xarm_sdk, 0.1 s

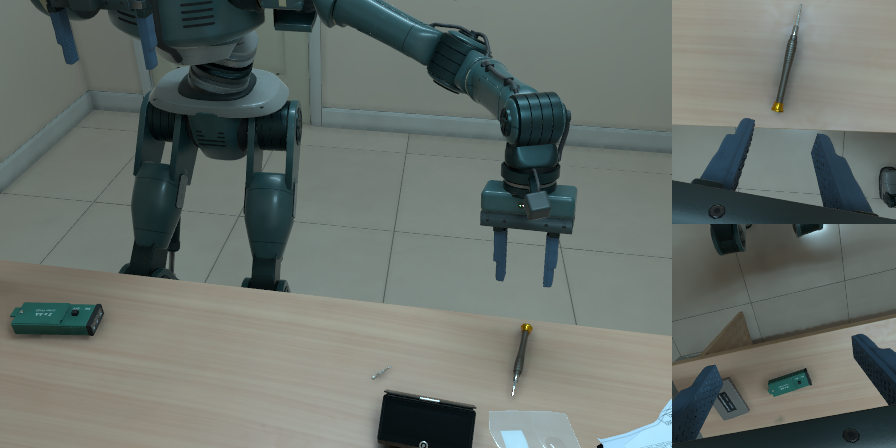R 352 15 310, 0 0 -100, 0 100 0, 110. L 476 613 96, 19 10 -98, -22 -97 -15, 50. Camera 1139 472 631, -80 -14 -58, -17 99 0
right.set_servo_cartesian([352.2, 15.4, 310.1, 180.0, 0.1, 180.0])
right.set_gripper_position(850)
left.set_servo_cartesian([475.6, 613.2, 96.3, -171.5, -9.1, -13.9])
left.set_gripper_position(383)

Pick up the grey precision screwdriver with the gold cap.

right.set_servo_cartesian([352.1, 15.3, 310.1, 180.0, 0.0, 180.0])
left.set_servo_cartesian([491.0, 627.8, 85.3, -170.0, -10.1, -15.2])
